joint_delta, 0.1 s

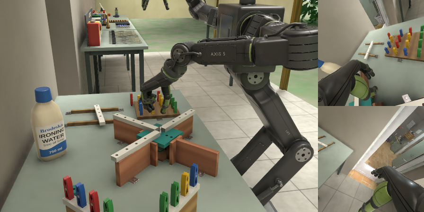R joints 102 81 -49 114 -87 106 -148, 352 -382 384, 0 0 -100, 100 0 0, 96, tips 15 -12 123, 21 106 124, 4 106 125, -13 107 122, -28 104 102. L joints 113 86 -122 124 84 -45 7, 396 294 107, -2 -3 -100, -84 55 0, 27, tips 15 -25 124, 24 -68 126, 6 -68 125, -10 -41 65, -22 -40 58. Torso joints 429. Base. Camera 456 1151 464, -7 -92 -38, -100 8 0

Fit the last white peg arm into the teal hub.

R499501501501500499500500t500500500 L382373591478305492823500t500501500i500500500m500501500r500501501l501500501
